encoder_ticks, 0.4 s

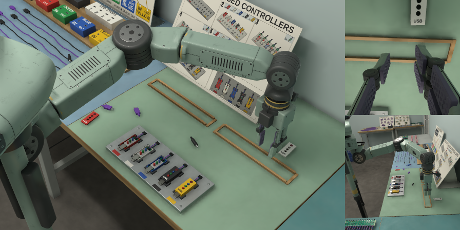R joints 19 103 97 70 75 89 -66, 590 -506 64, -1 1 -100, -37 -93 0, 36. Torso joints 600. Base. Camera -309 -611 1006, 66 28 -69, 39 -92 0
2267,3215,3149,2843,2904,3057,1295,36,600,0,0,2048

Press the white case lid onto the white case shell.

2404,3167,3178,2547,2932,3068,1444,36,600,0,0,2048
